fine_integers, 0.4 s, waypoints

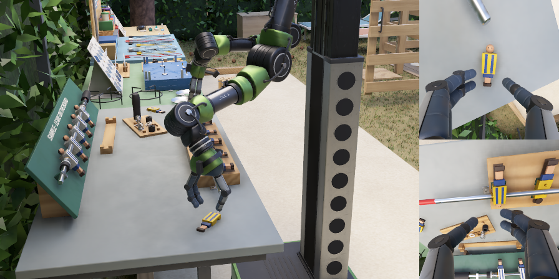R 371 -215 966, 24 -1 -97, 0 100 -1, 38, tips 0 -28 146, 12 27 147, -12 27 147. L 413 524 884, 0 0 -100, -78 63 0, 46, tips 0 32 146, 12 -31 147, -12 -31 146. Base. Camera 566 1732 1514, -12 -93 -35, -99 14 -3
37096,-21536,96629,-61,28949,-119,3822,0,-2814,14559,1151,2745,14708,-1152,2691,14667,41284,52394,88408,13569,-28290,-32,4568,0,3215,14563,1152,-3057,14652,-1151,-3068,14642,0,0,0

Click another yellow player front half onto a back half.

37878,-21670,99466,-44,27572,-85,3851,0,-2822,14555,1151,2744,14685,-1151,2691,14642,41417,52270,87280,13552,-28331,-28,4581,0,3172,14490,1151,-3080,14651,-1151,-3059,14641,-21,14,-13
